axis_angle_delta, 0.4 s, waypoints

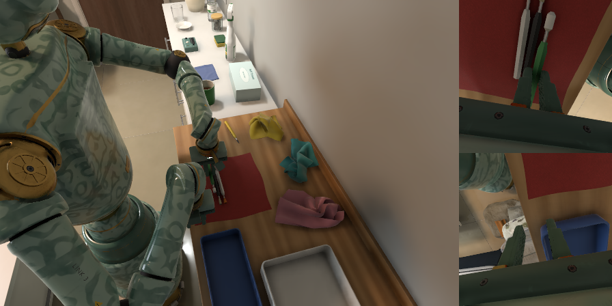R 335 -212 80, 0 1 -100, 100 4 0, 32. L 402 -25 49, -1 1 -100, -100 -4 1, 12. Base. Camera 371 -551 767, 12 63 -77, 98 -20 -1

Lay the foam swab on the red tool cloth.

right position: -0.1 -0.1 -0.1; rotation: 0.23 0.97 -0.08 0.5; gripper: 3.6
left position: 0.0 -1.9 -0.5; rotation: -0.09 -0.66 -0.74 0.8; gripper: 0.0
base: 0.0 0.0 0.0
